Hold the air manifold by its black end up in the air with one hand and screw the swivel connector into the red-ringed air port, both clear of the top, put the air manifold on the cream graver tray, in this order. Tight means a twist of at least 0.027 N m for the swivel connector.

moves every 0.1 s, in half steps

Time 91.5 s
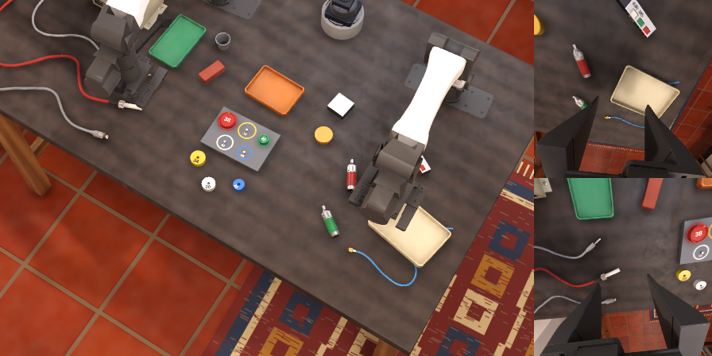C566 R431923496501600501589499455075 L563923429500600501589501455075

L500500500500500500494
L502500504500506500500
L504498511500514500494
L510496523500530500500
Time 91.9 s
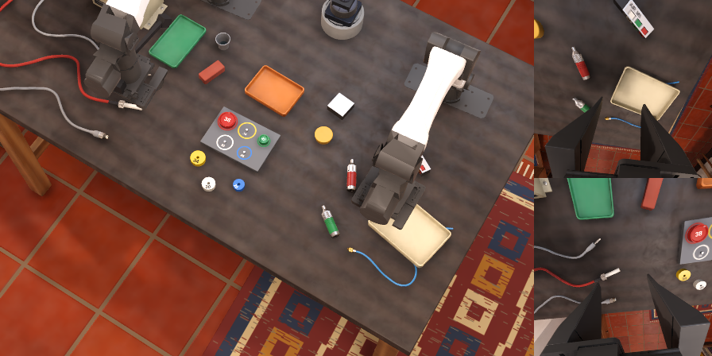C566 R431923496501600501589499455075 L563924430500600501587501451063

L513492538499550502493
L514488547497566500500
L516490551496574502494
L519494550496578502500
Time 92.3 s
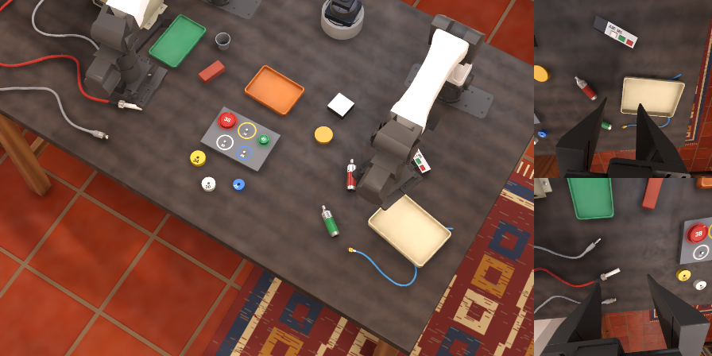C566 R431923496501600501589499455075 L566923438500600501563501423050

L522500550499580502500
L523502549499580502500
L520504546499580502500
L520508546497580500500
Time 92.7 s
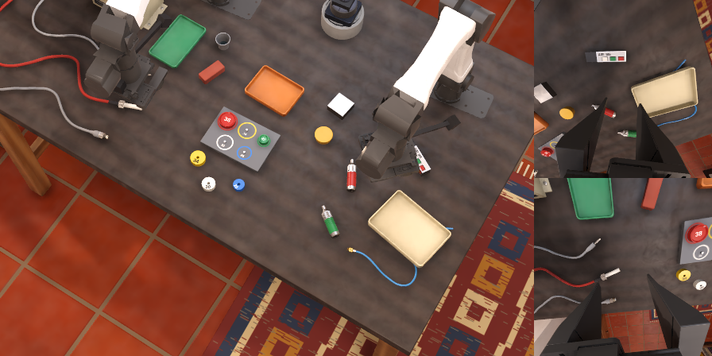C566 R431923496501600501589499455075 L570923446500600502522501402050

L518512545497580500500
L519516543497580500500
L519518540499580502500
L518522539499580502500
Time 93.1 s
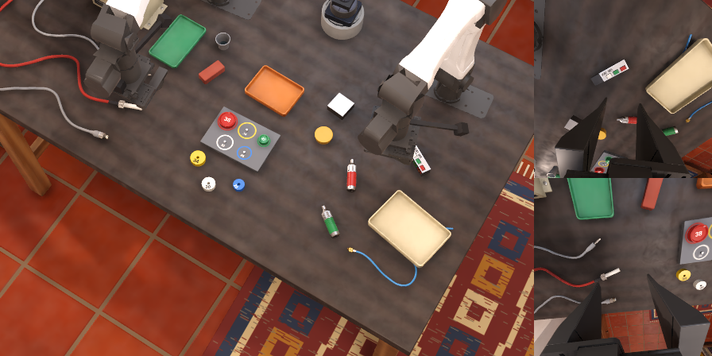C566 R431923496501600501589499455075 L573926453500600501475501403050

L515526540499580502500
L513530541497580500500
L511534541497582500500
L509534540497578500500
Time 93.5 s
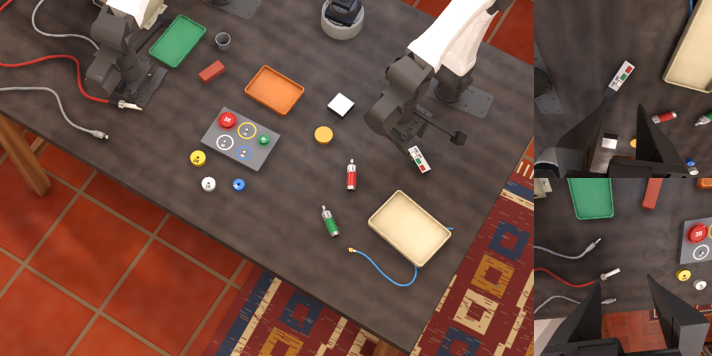C566 R431923496501600501589499455075 L575931461500600501434501425050

L509536537499576502500
L508532532499564502500
L506528525497550500500
L503518515497532500500
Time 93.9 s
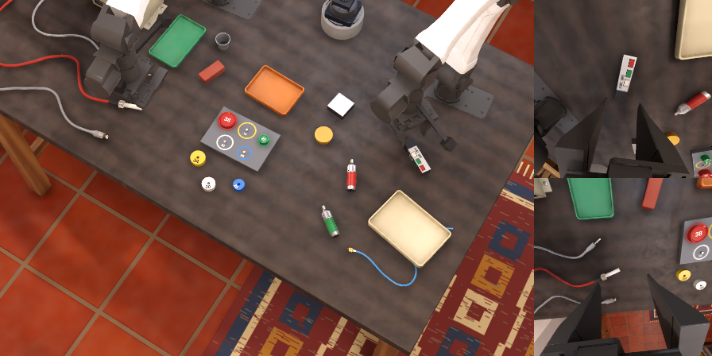C566 R431923496501600501589499455075 L577935466500600500412500452050

hold
L500504503
hold
L498502499499504502494
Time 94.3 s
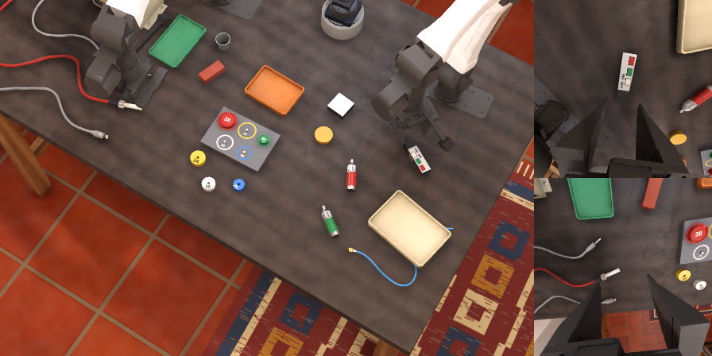C566 R431923496501600501589499455075 L577936467502600490414497449050

L498508499499502502500
L500516500499500502500
L502532501500496500500
L500550503502492501500
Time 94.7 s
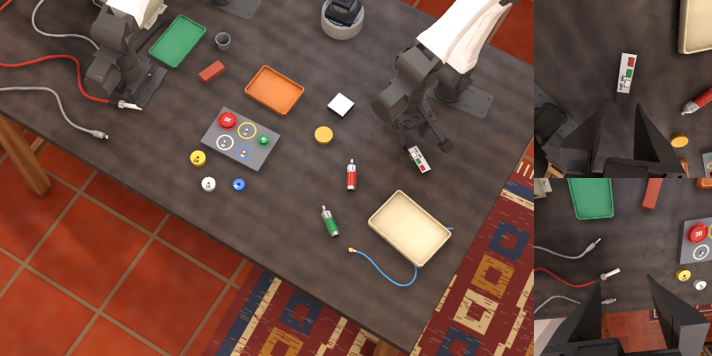C566 R431923496501600501589499455075 L577939467499600500411500455044

L502556504502490501500
L502550504
L503536502
L502528501
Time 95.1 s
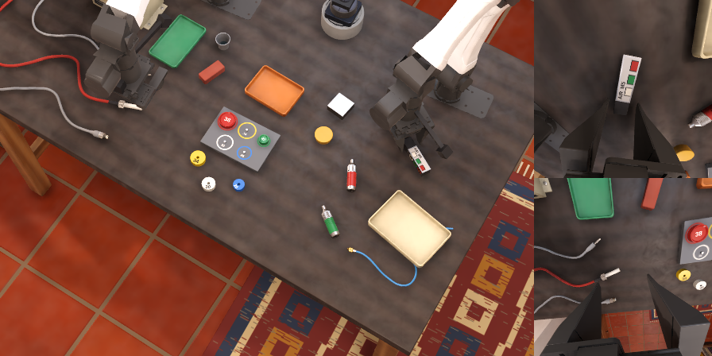C566 R431923496501600501589499455075 L577946467499600500412499453044

L503522502
L502520504
L502516504501498498500
hold
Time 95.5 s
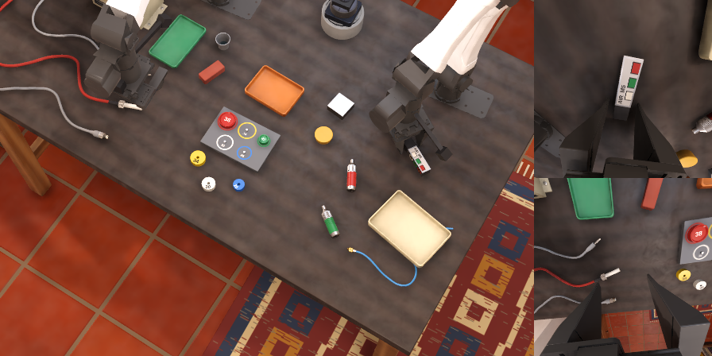C566 R431923496501600501589499455075 L577949467499600500412499452044

hold
hold
L502506501501498498460
L502506501501498498460
L502504501500498500460
